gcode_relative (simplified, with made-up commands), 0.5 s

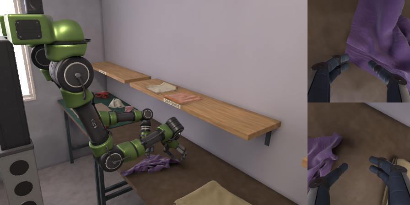R 612 -158 902, 46 -4 -89, 39 -89 24, 50, tips 0 -34 145, 12 33 147, -12 32 146. L 578 70 822, 16 -6 -99, -71 -70 -7, 45, tips 0 31 146, 12 -30 147, -12 -30 146. Base. Camera -127 -1029 1607, 53 78 -33, 83 -56 0

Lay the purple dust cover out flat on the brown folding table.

T1 G91 G1 X0.0 Y0.0 Z0.0 A0.0 B0.0 C0.0 S50.0
T2 G91 G1 X1.1 Y-2.5 Z-13.4 A-0.5 B1.0 C-9.2 S44.8
